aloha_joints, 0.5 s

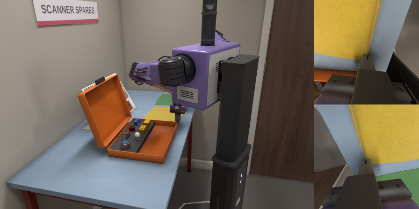R joints 118 50 9 110 -79 -34 -57, 390 -365 813, 0 0 -100, 94 34 0, 2. L joints 82 -15 58 85 -77 -71 53, 301 -139 813, 0 0 -100, -94 -34 0, 2. Torso joints 830. Base. Camera -454 955 1453, 60 -71 -36, -77 -64 -2
[1.426, -0.256, 1.019, 1.476, -1.337, -1.235, 0.918, 0.02, 2.066, 0.868, 0.160, 1.911, -1.373, -0.602, -0.989, 0.02, 0.830, 0.000, 0.000, 0.000]

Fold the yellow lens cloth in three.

[1.470, -0.224, 1.043, 1.504, -1.302, -1.250, 0.899, 0.00, 2.111, 0.865, 0.172, 1.914, -1.294, -0.653, -1.023, 0.00, 0.830, 0.000, 0.000, 0.000]
